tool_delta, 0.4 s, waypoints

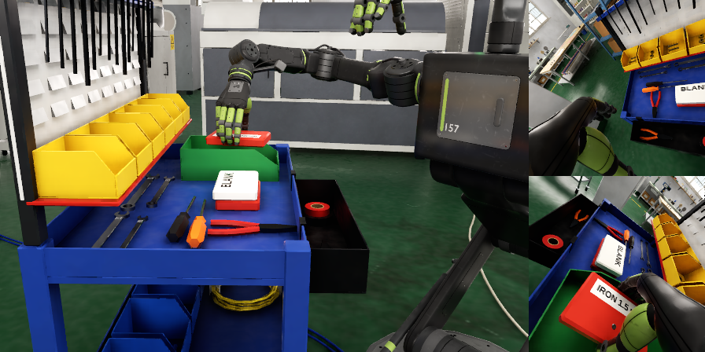R -60 250 1187, 0 100 1, -21 0 -98, 84, tips 15 -3 125, 21 96 125, 4 97 125, -13 97 122, -27 91 109. L 200 -12 859, 0 100 0, 80 0 60, 96, tips 15 12 123, 21 -106 124, 4 -106 125, -13 -107 122, -28 -104 102. Camera 1130, 0 29 96, 100 -1 0

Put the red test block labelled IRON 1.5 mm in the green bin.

R499497554500500500485t499531500i500483502m500490500r500496500l499502499 L500500500
